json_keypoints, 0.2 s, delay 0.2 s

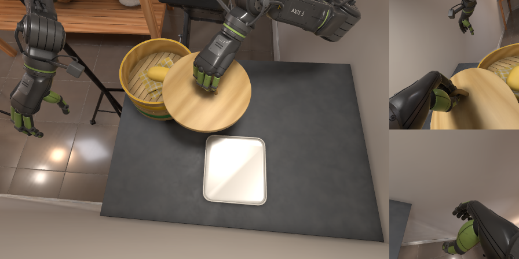R 692 -242 241, 23 -9 -97, 90 -35 25, 70, tips 15 4 124, 21 89 125, 4 89 125, -12 90 121, -27 91 109. L 491 130 239, 15 -9 -98, -84 52 -17, 0, tips 15 -43 123, 21 -53 125, 4 -49 124, -12 -53 121, -28 -57 109. Base. Camera 803 195 742, -31 -11 -94, -22 98 -4
{"right": {"points": [663.5, -231.7, 356.8, 650.8, -226.4, 229.3, 732.3, -257.5, 251.7], "thumb": [14.5, 4.0, 124.0], "index": [21.4, 88.7, 125.2], "middle": [4.0, 89.4, 125.3], "ring": [-12.4, 89.6, 121.3], "little": [-27.4, 91.2, 108.5]}, "left": {"points": [473.1, 140.8, 357.2, 482.7, 135.2, 237.3, 499.4, 124.9, 240.8], "thumb": [15.3, -42.9, 123.4], "index": [21.4, -53.1, 124.7], "middle": [3.6, -49.0, 124.4], "ring": [-12.5, -52.7, 120.7], "little": [-27.5, -57.1, 108.9]}, "base": [0.0, 0.0, 0.000]}

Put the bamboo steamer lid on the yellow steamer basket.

{"right": {"points": [663.3, -231.9, 356.7, 650.8, -226.6, 229.3, 731.9, -257.6, 251.7], "thumb": [14.6, 4.1, 124.1], "index": [21.4, 88.9, 125.1], "middle": [4.1, 89.0, 125.1], "little": [-27.4, 91.9, 108.5]}, "left": {"points": [462.9, 116.8, 361.1, 471.4, 109.9, 241.1, 487.8, 98.5, 244.7], "thumb": [16.2, -50.6, 120.8], "index": [20.4, -48.1, 122.7], "middle": [4.1, -47.8, 123.3], "ring": [-12.3, -52.2, 121.0], "little": [-27.0, -57.2, 109.6]}, "base": [-0.1, -0.2, -0.001]}
